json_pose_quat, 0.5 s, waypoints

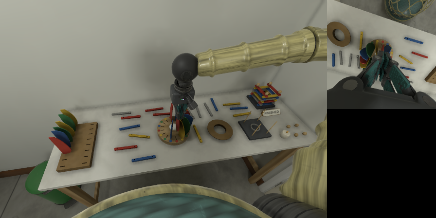R 526 -200 250, 8 -2 -100, 10 99 -1, 2. Base. Camera 128 -22 730, 66 -18 -73, -26 -97 0
{"arm": {"position": [0.526, -0.200, 0.250], "rotation": [0.042, 0.050, 0.998, -0.008], "gripper": 0.002}, "base": [0.000, 0.000, 0.000]}

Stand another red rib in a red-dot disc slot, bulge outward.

{"arm": {"position": [0.526, -0.200, 0.200], "rotation": [0.043, 0.050, 0.998, -0.007], "gripper": 0.000}}
